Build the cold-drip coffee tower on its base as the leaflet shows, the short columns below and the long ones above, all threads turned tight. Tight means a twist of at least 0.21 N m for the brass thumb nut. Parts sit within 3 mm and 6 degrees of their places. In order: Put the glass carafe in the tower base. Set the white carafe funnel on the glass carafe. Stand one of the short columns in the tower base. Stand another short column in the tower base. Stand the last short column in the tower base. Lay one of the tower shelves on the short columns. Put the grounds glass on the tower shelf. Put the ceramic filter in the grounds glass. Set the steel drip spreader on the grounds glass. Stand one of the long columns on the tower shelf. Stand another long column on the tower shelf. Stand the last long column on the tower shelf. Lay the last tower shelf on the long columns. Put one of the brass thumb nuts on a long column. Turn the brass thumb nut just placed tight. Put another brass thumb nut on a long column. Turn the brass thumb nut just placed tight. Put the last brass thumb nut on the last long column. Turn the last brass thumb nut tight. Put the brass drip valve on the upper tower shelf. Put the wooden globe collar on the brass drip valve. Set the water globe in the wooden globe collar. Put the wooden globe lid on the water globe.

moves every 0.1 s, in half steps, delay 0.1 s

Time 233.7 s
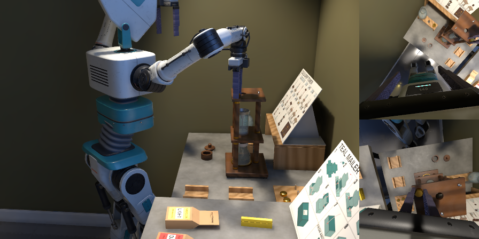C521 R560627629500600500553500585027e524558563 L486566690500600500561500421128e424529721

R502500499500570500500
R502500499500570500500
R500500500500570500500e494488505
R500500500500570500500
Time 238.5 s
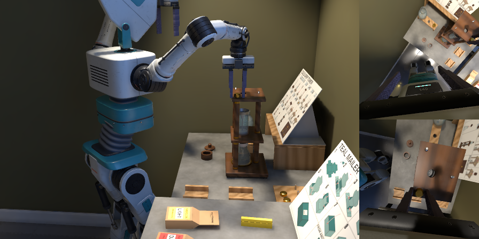C521 R560627629500600500600500492039e519549566 L486566690500600500561500421128e424529721

hold
R500472500
R502448499
R504452492
R508474481500498500500
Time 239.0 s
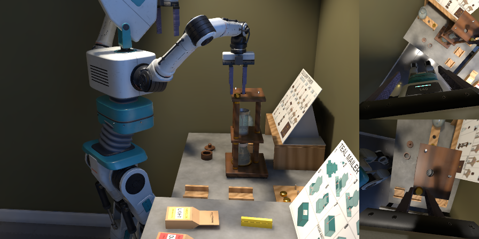C521 R560620628500600500600500492039e517548566 L486566690500600500561500421128e424529721

R516506462500488500500
R525536447500472500500
R527548443498454501500
R525548447498442501500
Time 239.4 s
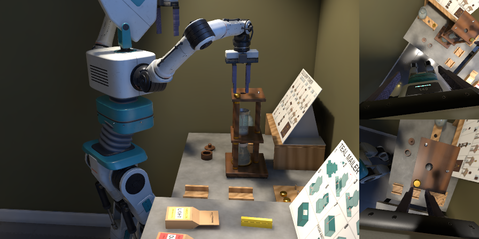C521 R564623619500600501600500507039e519556559 L486566690500600500561500421128e424529721

R523542451499436498500
R520540454499434498500
R519538457499432498500
R519538457500432500500
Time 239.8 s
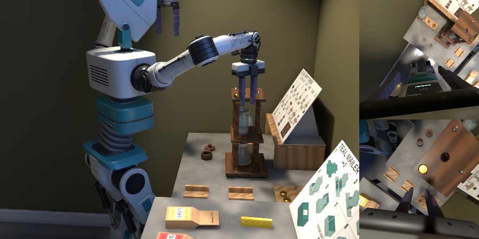C521 R569632609500600501585500553039e520568551 L486566690500600500561500421128e424529721

R519540457500434500500
R521540455497434500500
R521540458497434500500
R522540460499434498500
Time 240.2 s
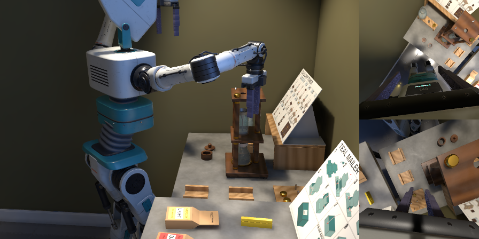C521 R573641599500600501549500587039e521581545 L486566690500600500561500421128e424529721

R522542463499434498500
R522544463499434498500
R521546465499434498500
R522546467499434498511
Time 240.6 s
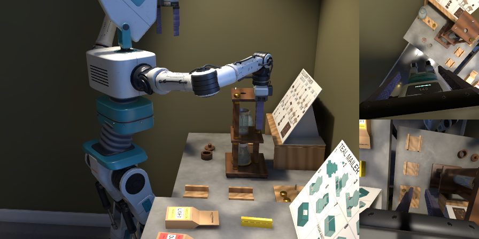C521 R578650591500600501501499600039e520588543 L486566690500600500561500421128e424529721

R524548469497432500500
R523550471500432500500
R523552474500434500500
R524550476499434498500
